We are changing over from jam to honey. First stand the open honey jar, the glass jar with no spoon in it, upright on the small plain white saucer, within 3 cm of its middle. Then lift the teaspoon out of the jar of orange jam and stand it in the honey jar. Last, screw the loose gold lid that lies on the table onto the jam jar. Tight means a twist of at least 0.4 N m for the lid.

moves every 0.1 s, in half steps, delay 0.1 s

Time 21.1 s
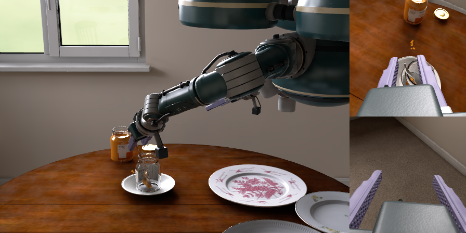C517 R540616670434552555564500577080e630566648 L476606540474564572585480549033e534544469

L488436511481472492538
L473460551482476493500e457464533
L464490588488480494500
L461506605491480494500
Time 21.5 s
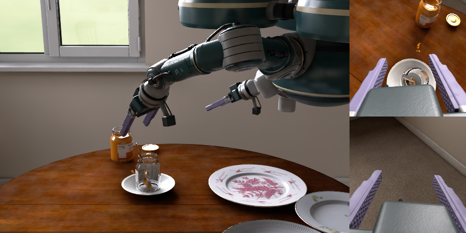C517 R540616670434552555564500577080e630566648 L474596543466574558574483565069e531532472

L465512607489478496500
L477518605489478496500
L494524608489478496500
L516534604488478497500
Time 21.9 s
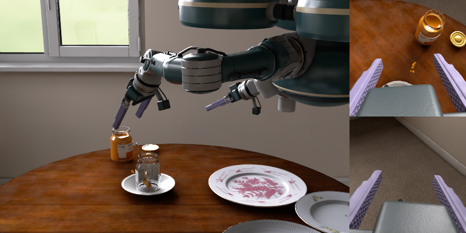C517 R540616670434552555564500577080e630566648 L467598565462580546563486576080e513549487

L533540600488480497500
L546544593488482497500e484546618
L552546591488484497500e495536616
L555546589489484496500
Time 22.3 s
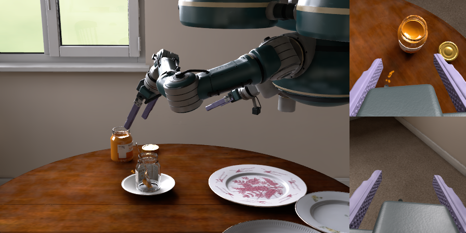C517 R540616670434552555564500577080e630565648 L473606586459585533551491586080e506564512

L554546584489484496500
L550544580489484496500
L544538572492486496500
L534528555493490498500
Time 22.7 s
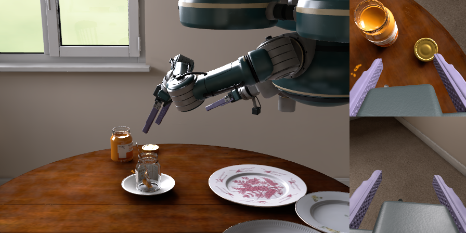C517 R540616670434552555564500577080e630566648 L484616604459589520540498592080e510570537

L523518533496494498500
L512508516
hold
L498500501
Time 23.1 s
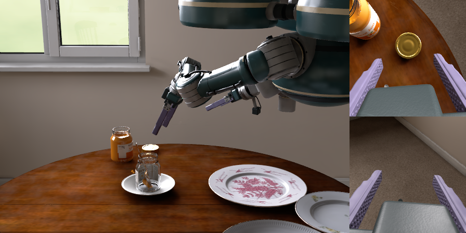C517 R540616670434552555564500577080e630566648 L489620613459590515534500594080e515571548

hold
hold
L492518503
L484536505
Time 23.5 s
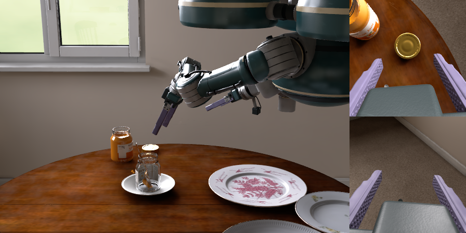C517 R540616670434552555564500577080e630566648 L489620613459590515535500594080e515571548

L476552508
L471560512
L474556509
L480548507
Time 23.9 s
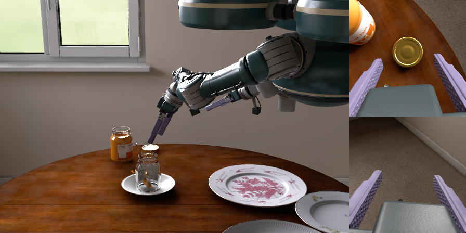C517 R540616670434552555564500577080e630566648 L484630615459590515535500594080e518573551

L483538508
L486530505
L492516503
hold
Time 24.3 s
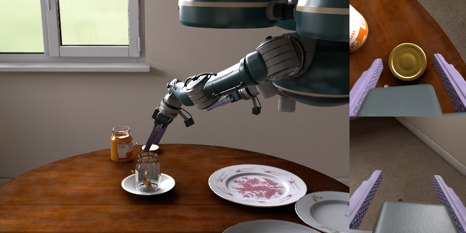C517 R540616670434552555564500577080e630566648 L481639616459590515535500594080e522574555

hold
L500500500500500500460
L500500500500500500460
L500500500500500500460
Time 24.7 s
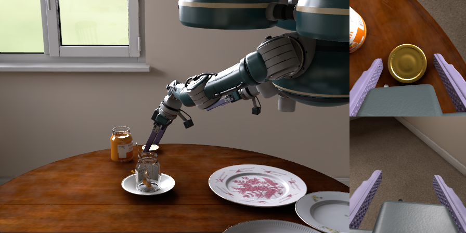C517 R540616670434552555564500577080e630566648 L480640616459590515535500594080e522574556

hold
hold
hold
hold
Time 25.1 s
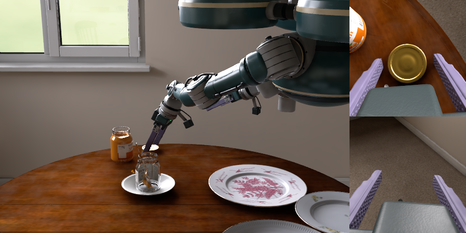C517 R540616670434552555564500577080e630566648 L480640616459590515535500594080e522574556

L500500500500500500460
L499500498500500500460
L500500500500500500490
L500500500500500500490
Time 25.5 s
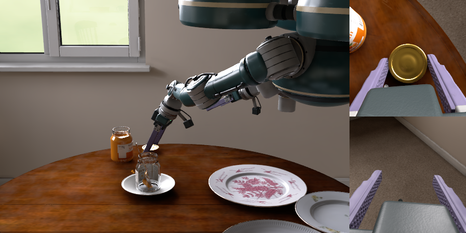C517 R540616670434552555564500577080e630566648 L480640616459590515535500594060e522574555

L500500500500500500490
hold
hold
hold
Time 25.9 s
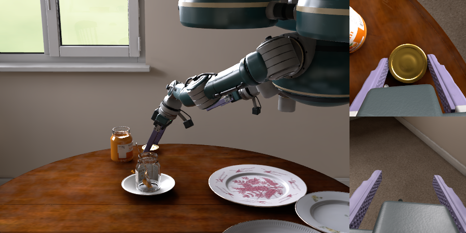C517 R540616670434552555564500577080e630566648 L480640616459590515535500594060e522574555

hold
hold
hold
R488502481501496502500 L500478500500496500500
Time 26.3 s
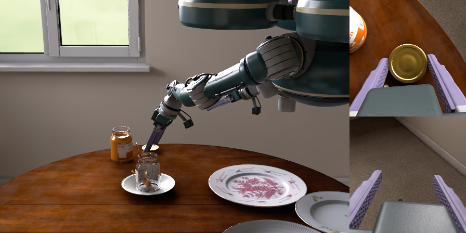C517 R540616670434552555564500577080e630566648 L480640616459590515535500594060e522574555

R474506459501490504500 L500454500500492500500
R459508433501484504500 L497428500500490500500
R449510416502478506500e463518488 L497412500500486500500e477462500
R442512404503474508500 L492400493498482501500
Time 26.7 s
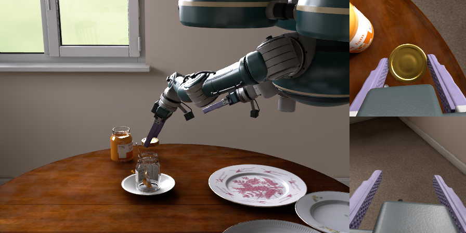C517 R535617662430550551559501581080e627568647 L480631616458590514531500595060e520571555

R438512399503474508500 L482404483498478501500
R436512393502472506500 L458432464499472498500
R436512393502472506500e447522470 L433466445499468498500
R436512393502472506500e446520466 L422488436500468500500
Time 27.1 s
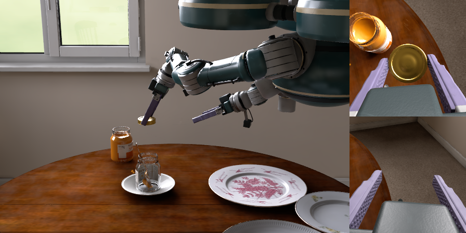C517 R522620641419545537542501591080e617574642 L476613612457590507515500599060e516563555

R437510394503472508500e447520460 L424500440501470502500
R438512392503472508500e449520456 L439502453500476503500
R440514395502472506500e450518450 L459502469498484501500
R445512401502474506500e455516451 L481500485
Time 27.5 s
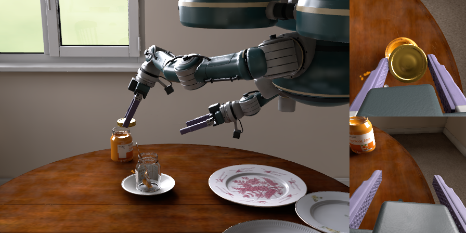C517 R508622618411540521523501597080e605579634 L461611600457590497493500600060e514559553

R452510411502476506500e460512450
R464508432501482504500
R476506455500488503500
R489504478
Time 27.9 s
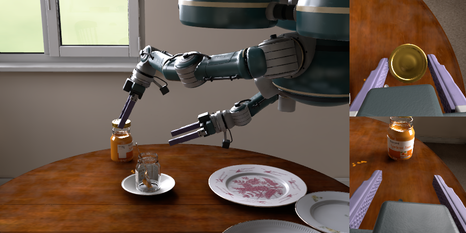C517 R498625600407536506507500600080e597581623 L458611598456590495491500600060e514558554

R495500494500498500500
hold
hold
hold
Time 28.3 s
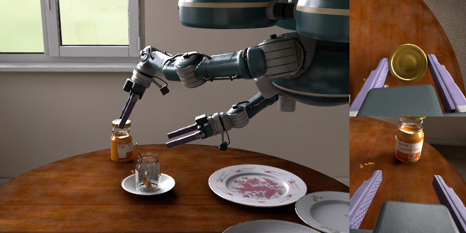C517 R496625597407535504504500600080e596582621 L458611598457590495491500600060e514558554

hold
L497508500
L496516498
L499518498
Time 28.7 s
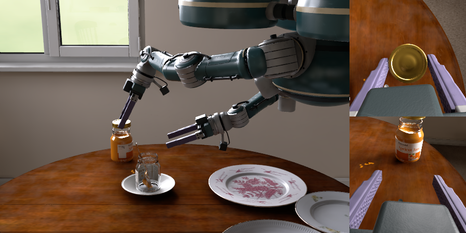C517 R496625597407536504504500600080e596582621 L458612598457590495491501600060e514558554

L500514500
L500514500
L500512500
L500508500
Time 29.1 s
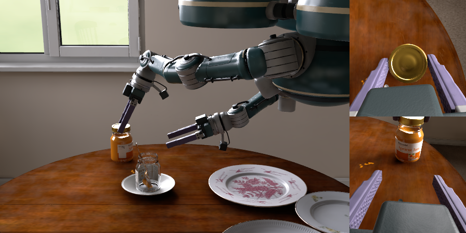C517 R496625597407536504504500600080e596582621 L458615598457590495491500600060e514559554

hold
hold
L500506500
L500508500
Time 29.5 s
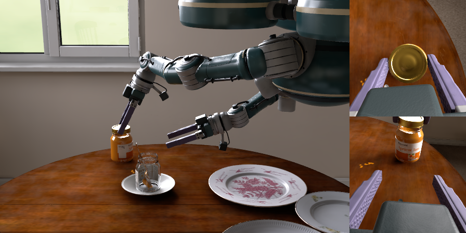C517 R496625597407536504504500600080e596582621 L458616598457590496491500600060e515560554

L500510500500510500500
L500510500500520500500
L500510500500534500500
L503510500500544500500
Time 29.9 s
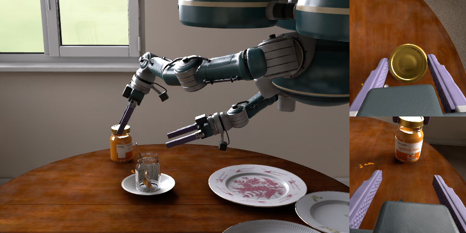C517 R496625597407535504504500600080e596582621 L457616598456590499497500600060e513561552

L504510499499550498500
L504510499499550498500
L504510499499548498500
L504510499499550498500
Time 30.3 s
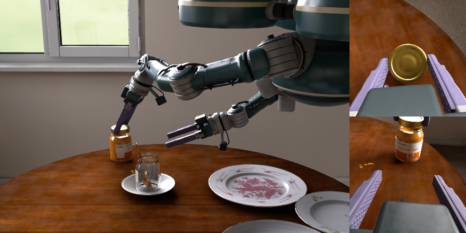C517 R496625597407535504504500600080e596582621 L457616598458589514530500595060e509564541

L504510499499550498500
L504510499499548498500
L504510499499548498500
R503502500 L504510499499550498500
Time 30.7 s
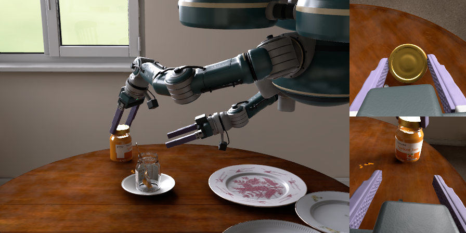C517 R496625597407535504504500600080e596582621 L457616599465590528562500579060e507565535

L504510499499550498500
L505510496499550498500
L505510496497548500500
L505510496497548500500
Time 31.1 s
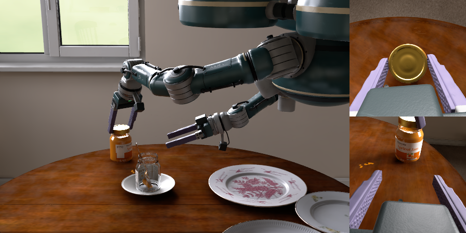C517 R496625597407535504504500600080e596582621 L458616599477589538586500552060e507564533

L505510496499540498500
L505510496497532500500
L505510496497522500500
L503510498497516500500
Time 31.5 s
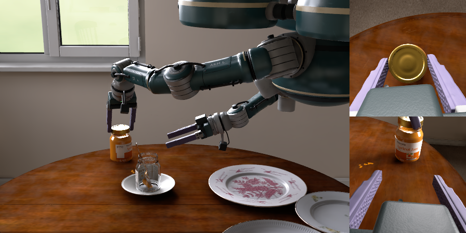C517 R496625597407535504504500600080e596582621 L458616599489589543597500525060e507561537

hold
hold
hold
L508498497
